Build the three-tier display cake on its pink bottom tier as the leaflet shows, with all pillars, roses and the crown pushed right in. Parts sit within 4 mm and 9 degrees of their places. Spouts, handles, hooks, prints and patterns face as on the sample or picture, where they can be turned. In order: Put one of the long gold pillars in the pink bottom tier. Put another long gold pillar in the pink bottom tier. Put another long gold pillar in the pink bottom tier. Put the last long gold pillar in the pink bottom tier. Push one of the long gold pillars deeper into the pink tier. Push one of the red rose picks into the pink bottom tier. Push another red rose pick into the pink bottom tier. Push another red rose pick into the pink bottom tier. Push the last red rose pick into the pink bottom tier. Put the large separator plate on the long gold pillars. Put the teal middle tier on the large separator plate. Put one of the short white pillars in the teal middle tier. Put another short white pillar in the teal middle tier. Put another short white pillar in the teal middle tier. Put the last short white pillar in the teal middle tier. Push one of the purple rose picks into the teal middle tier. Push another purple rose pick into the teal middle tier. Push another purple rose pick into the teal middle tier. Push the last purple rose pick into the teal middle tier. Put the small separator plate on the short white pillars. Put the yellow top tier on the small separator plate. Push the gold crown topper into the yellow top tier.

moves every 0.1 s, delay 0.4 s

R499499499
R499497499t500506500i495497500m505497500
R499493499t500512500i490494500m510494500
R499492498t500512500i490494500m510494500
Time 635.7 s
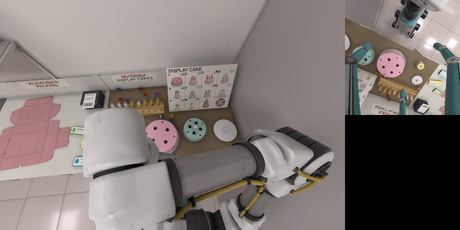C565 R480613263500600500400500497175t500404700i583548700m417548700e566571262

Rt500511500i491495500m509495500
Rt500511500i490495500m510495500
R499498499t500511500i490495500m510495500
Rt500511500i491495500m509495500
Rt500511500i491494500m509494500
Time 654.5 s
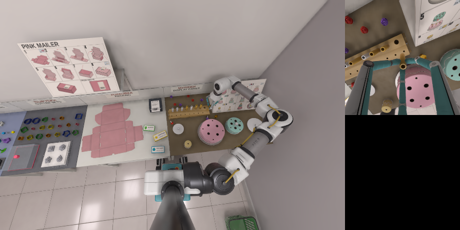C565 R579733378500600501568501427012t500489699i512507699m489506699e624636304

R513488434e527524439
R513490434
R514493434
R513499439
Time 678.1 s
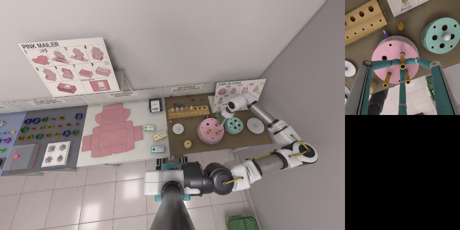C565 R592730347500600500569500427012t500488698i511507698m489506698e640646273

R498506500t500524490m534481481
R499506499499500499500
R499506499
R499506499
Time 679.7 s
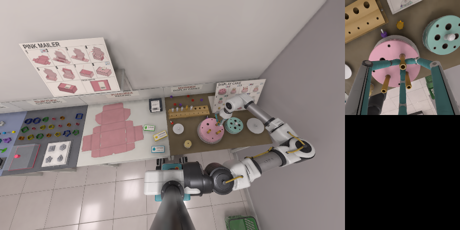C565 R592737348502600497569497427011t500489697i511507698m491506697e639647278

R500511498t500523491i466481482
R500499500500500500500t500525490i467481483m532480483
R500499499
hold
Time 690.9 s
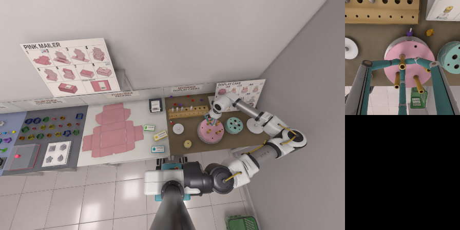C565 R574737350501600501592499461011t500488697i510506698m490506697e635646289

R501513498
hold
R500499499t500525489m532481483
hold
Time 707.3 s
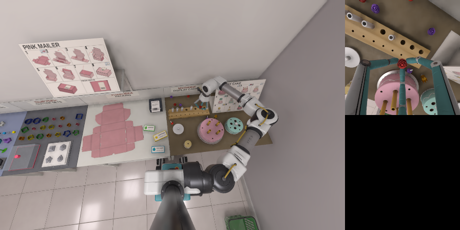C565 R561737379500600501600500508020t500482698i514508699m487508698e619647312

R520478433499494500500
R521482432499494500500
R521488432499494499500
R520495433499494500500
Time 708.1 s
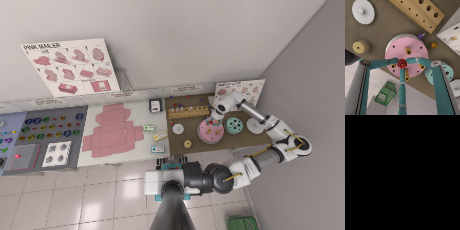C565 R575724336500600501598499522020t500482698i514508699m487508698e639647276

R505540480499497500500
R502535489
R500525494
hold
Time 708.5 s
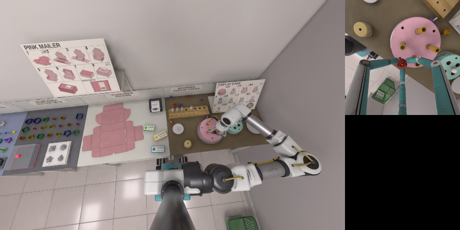C565 R580734321501600500596499527020t500482698i514508699m487508698e642651261

R499505499
hold
hold
hold
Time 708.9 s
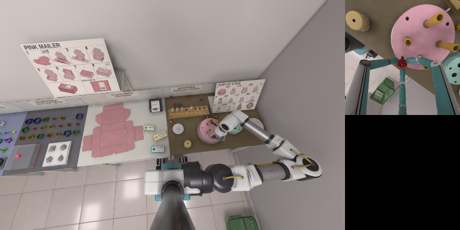C565 R580742319500600500596500528020t500482698i514508699m487508698e643652259

Rt500518494i478484490m521487492
R499501499t500520493i475483488m523485490
R499503499t500521492i474482487m524485489
R500506499
R500506500
R500507500
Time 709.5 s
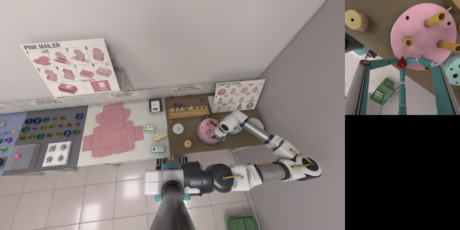C565 R580742319500600500596500528020t500482698i514508699m487508699e643652259

R499506500
R499506499
R499506499
R499507499
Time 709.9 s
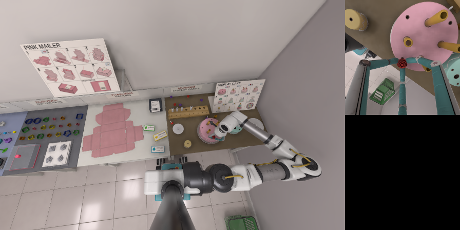C565 R580744319500600500596500528020t500482698i514508699m487508699e643652259

R498507499
R498507499
R499508499
R499508499
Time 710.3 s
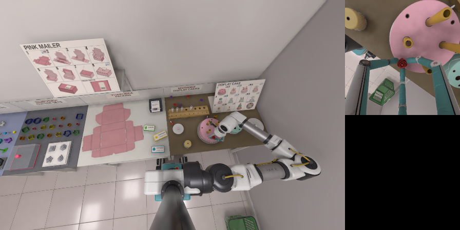C565 R580747319500600500596500528020t500482698i514508699m487508699e643652260

R499509498
R499509499t500520493m523484489
R499509499
R499508499
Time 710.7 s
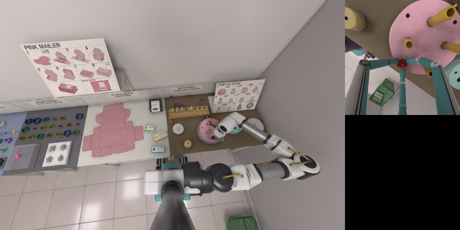C565 R580749319500600500596500528019t500482698i514508699m487508698e643653261

R499509498i476482488
hold
R499499498t500521493i473485489m525486489
hold
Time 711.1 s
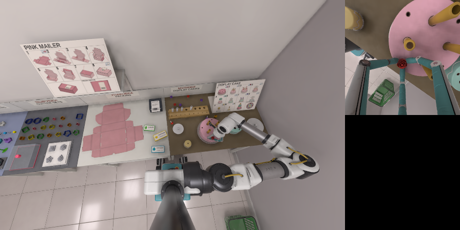C565 R580751319500600500596500528019t500482698i514508698m487507698e642653262

hold
hold
hold
hold
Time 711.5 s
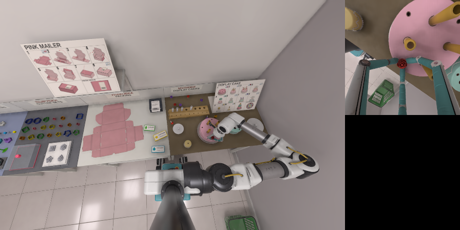C565 R581751320500600500596500528019t500482698i514508698m487508698e643653262

R499498497t500511497i485491495m514491495
Rt500501500i498499500m501499500
Rt500499500i501500500m499500500
R499498498t500499500i501501500m499501500
Rt500498499i501501499m499501499
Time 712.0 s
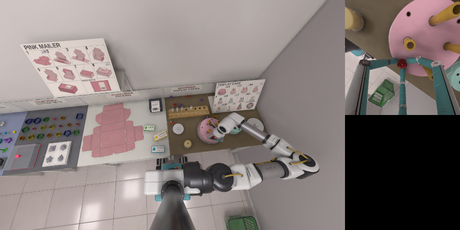C565 R580751319500600500596500528020t500482698i514508698m487508698e642653261

Rt500498500i501501500m498501500
Rt500496500i503502500m497502500
Rt500499500i502501500
Rt500499500i503502500m496502500
Rt500499501i503501500m496502500
Rt500498502m496502501
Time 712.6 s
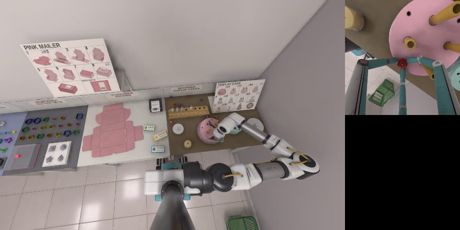C565 R580750319500600500596500528028t500478698i517510699m484510699e642653261

Rt500498501i502501501m497501501
hold
Rt500499500
hold
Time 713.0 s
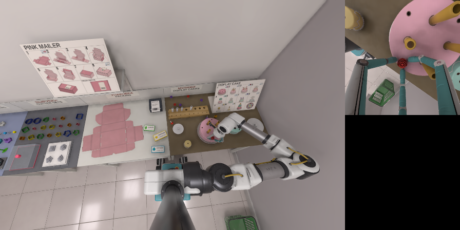C565 R580750319500600500596500528036t500476699i521512699m479513699e642653261

hold
R499491499
R499481499i499500500
R498467500500502500500
R497458503500506500500
R494455511500512501500
R491459521500517502500
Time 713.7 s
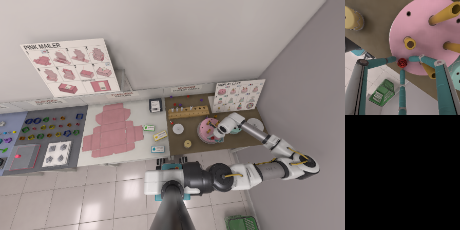C565 R580748318500600500596500528038t500475699i522513700m478513700e642652260

R487469531500521502500
R485478537500523502500
R484487539500524502500
R484492539501525502500
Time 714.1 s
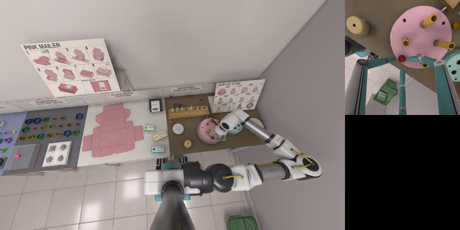C565 R579735322499600500598501517038t500475699i521513700m478513700e642651261

R484496537501525503500
R484498536501525503500e492496529
R485501535501525503500
R485502534501525502500
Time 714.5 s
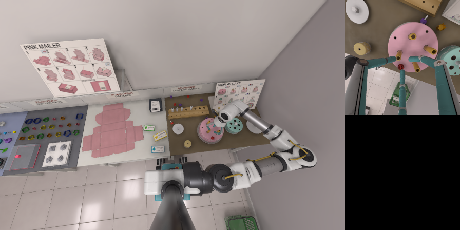C565 R574730334497600500600503491038t500475699i521513700m478513700e640650273

R486503533500525502500
R486504532500524502500
R486504531501524503500
R487505530501524503500
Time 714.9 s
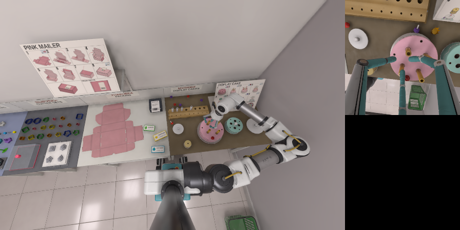C565 R570730346494600502593506463038t500475699i521513700m478513700e637649283

R487505530501525503500
R487506530501525502500
R487507530501525502500
R487507529501525502500e489501519
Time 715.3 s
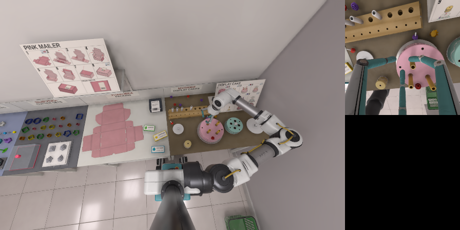C565 R565732357492600504579509439038t500475699i521513700m478513700e633650291

R487507528501525503500e488501519
R487507528501525503500
R487507529501524503500
R487508529501524502500
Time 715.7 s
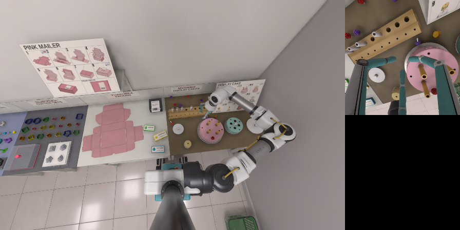C565 R561734367491599507558511420038t500475699i521513700m478513700e629651299

R487508529501524502500
R487508528500525502500
R487509528501525503500
R487509529501525503500
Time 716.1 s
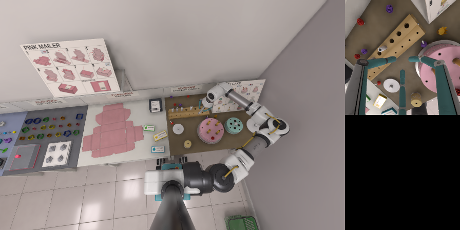C565 R557737377490599510534513407038t500475699i521513700m478513700e625651306

R487510530501525502500
R487509530501525502500
R486510530501524502500
R486511530501524503500e478504521
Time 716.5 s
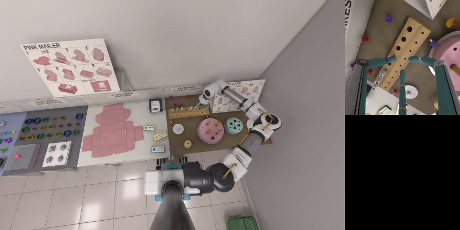C565 R554740387490599513506513401038t500475699i521513700m478513700e619653312

R486512531501524503500e477506520
R486512532501525503500
R485513533500525502500
R485514534500525502500
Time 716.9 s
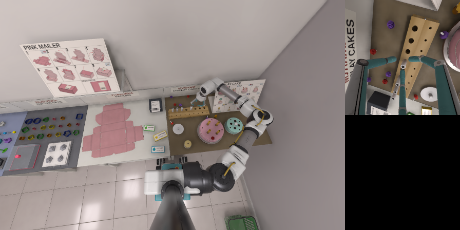C565 R550744397491598515478513403038t500475699i521513700m478513700e612655319

R484516535501525502500
R484517537501525502500
R483519538501524502500
R483521538501523502500
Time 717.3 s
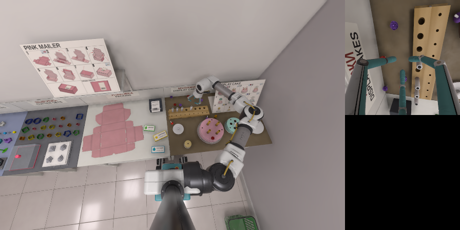C565 R545749408493598517452512413038t500475699i521513700m478513700e603657326

R485521532501519502500
R489518524501515501500
R494511513501509501500
hold
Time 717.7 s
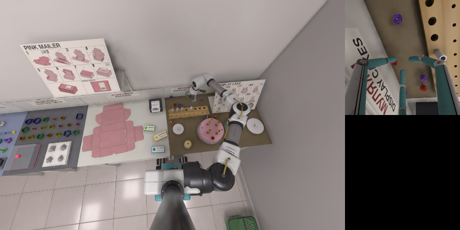C565 R541755421496598519429510430038t500475699i521513700m478513700e590662334

hold
hold
hold
R498505500501500499500
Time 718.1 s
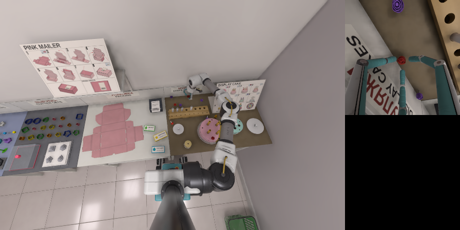C565 R539760427497598520421509440038t500475699i521513700m478513700e582666336

R497512502
R497517503
R498518503
R499512502
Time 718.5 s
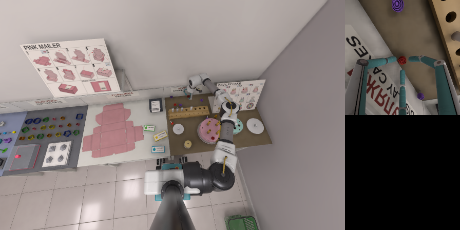C565 R538761428497598520420510440038t500475699i521513700m478513700e582666337

hold
hold
Rt500503500i498498500m502498500
Rt500505500i496497500m504497500
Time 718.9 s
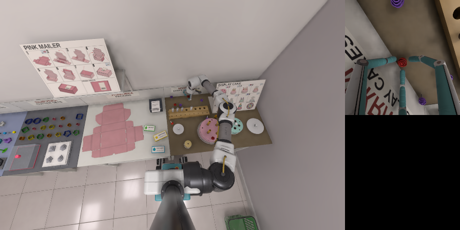C565 R538766429497598520420510440038t500475699i521513700m478513700e579669337

Rt500505500i496497500
Rt500505500i495497500m505498500
Rt500505500i496498500m505498500
Rt500503499i496498499m504498499
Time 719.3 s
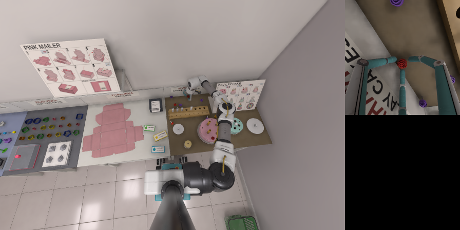C565 R538767429497598521420510440033t500477699i520511700m480511700e578670337

Rt500508497i489493496m511494496
Rt500514495i481489492m518489492
R499497499t500515495i479488491m520488492
R500491498
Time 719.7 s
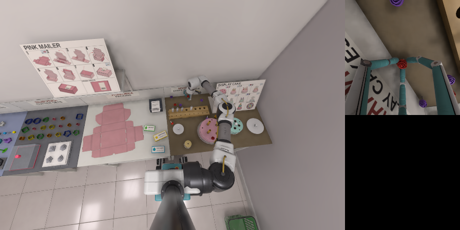C565 R538767429497598521420511440023t500482700i516509700m484509700e578670337

R501484496
R507476487
R515471476
R525466464
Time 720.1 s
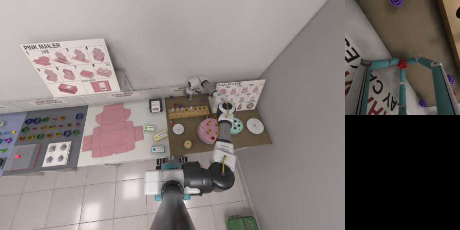C565 R538767429497598521420511440020t500484698i514508699m486508699e579669337

R531464455
R534464449
R535466447e557477464
R535467446e554478460
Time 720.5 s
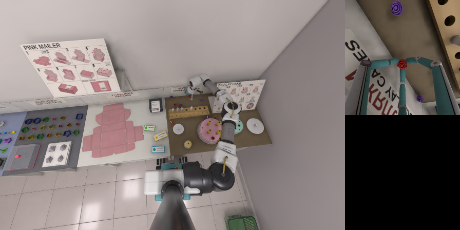C565 R542758423498598521420511440020t500484698i514508699m486508699e589664334

R536468446
R537470445
R537471445
R537472444
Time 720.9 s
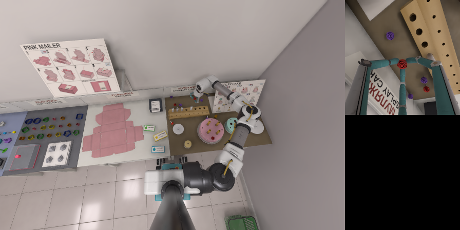C565 R553747407497598522420511440020t500484698i514508699m486508699e608655322

R537473444
R537474444
R538476444
R538478443
